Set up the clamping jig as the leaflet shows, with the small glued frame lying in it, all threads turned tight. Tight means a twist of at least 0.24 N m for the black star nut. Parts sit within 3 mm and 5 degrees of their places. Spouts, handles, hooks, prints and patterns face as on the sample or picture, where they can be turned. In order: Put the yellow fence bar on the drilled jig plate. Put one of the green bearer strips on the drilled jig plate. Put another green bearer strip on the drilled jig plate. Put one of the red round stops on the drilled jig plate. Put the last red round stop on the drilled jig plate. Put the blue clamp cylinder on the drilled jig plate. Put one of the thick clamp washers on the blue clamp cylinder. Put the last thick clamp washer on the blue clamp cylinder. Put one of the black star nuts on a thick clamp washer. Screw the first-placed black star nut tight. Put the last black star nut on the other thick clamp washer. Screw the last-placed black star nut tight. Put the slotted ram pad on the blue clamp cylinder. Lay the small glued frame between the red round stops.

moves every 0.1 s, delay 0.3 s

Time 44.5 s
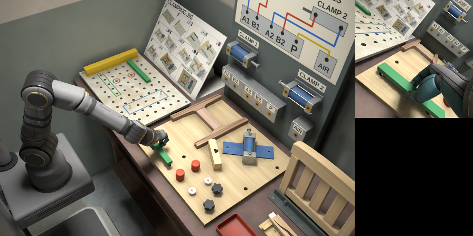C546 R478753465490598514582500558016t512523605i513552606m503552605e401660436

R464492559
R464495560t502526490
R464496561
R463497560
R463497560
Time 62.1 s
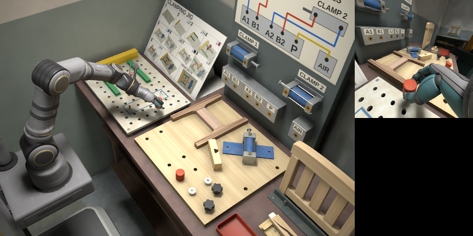C546 R476741514543581540569500428025t513520604i517558606m503557605e404663453

R468497563500489500500
R468497562500489501500
R468498563500489501500
R468499562500489501500
R468500562500489500500
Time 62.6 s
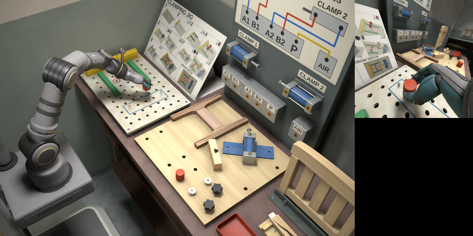C546 R463740539536582545579499438025t513520604i517558606m503557605e407669464

R469503560500489500500e498532536
R471508557500490500500
R478514545501492500500
R486517528
R494516513
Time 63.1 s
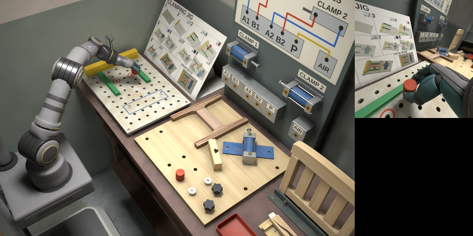C546 R449740566528582549587500451025t513520604i517558606m503557605e407679479

R499510504
R500505500
hold
Rt501520494i500485495m500495499
hold
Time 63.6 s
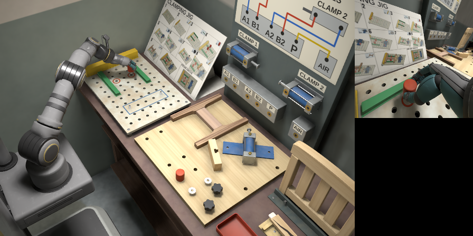C546 R442747578524582552590500457025t513520604i517558606m503557605e406689487

hold
hold
hold
hold
hold
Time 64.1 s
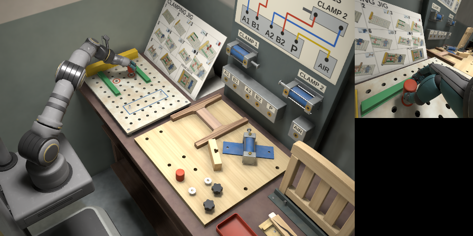C546 R442747578524582552591500458025t511520604i518557606m503557605e406689487

R500500498499500500500
R500502498499500501500
R500504498t504520494
R501507499
R501511499
R501514499
R500512499
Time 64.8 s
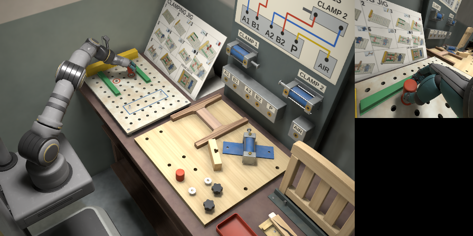C546 R442748578524583551591500458025t512520604i518557606m503557605e406689487

hold
hold
R501500499
hold
hold
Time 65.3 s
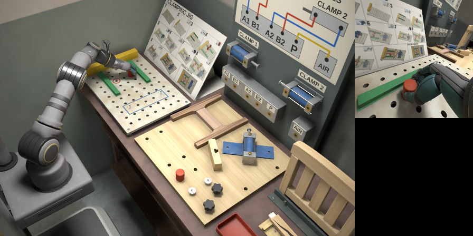C546 R442753578524583551591500458025t513520604i518557606m503557605e406691488

hold
R501499499t502515496i499488497m501496499
R501498499t500505499i500496499m500499500
Rt500499500i500501500m500501500
R500496499t500499500i500501500m500501500
R500491499t500499500i500502500m500502500
R500486499t500498500i500502500m500503500
R501479499t500495500i500506500m500506500
R502473497t500493500i500508500m500508500
R506471485500504500500t500495500
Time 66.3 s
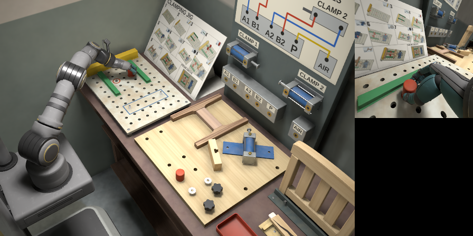C546 R442752578524583551591500458029t512517604i518559606m503559606e406690488

R511472470500509500500
R516479454500515500500i499501500e505474476
R520487444500519500500e506474473
R522493438500521499500
R524497435500521499500
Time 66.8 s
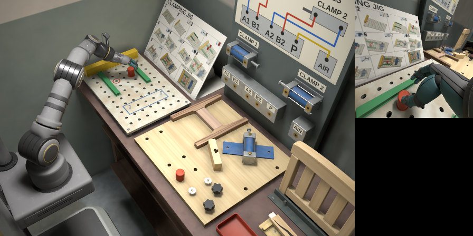C546 R444742574526583550589500454043t512511605i518568606m503567606e405685484

R524499434500521499500
R524500434500522500500
R524500435500522500500
R524500435500522500500
R524500435500522500500
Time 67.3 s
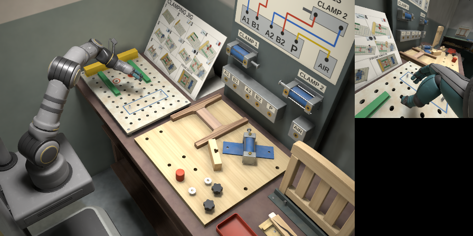C546 R453738548540582542572500431044t512511604i517568606m503567606e407674472

R524500435500522500500
R524500435500521500500
R524499435500521499500e489490486
R524499436500521499500e486492491
R524499437500521499500e486494495
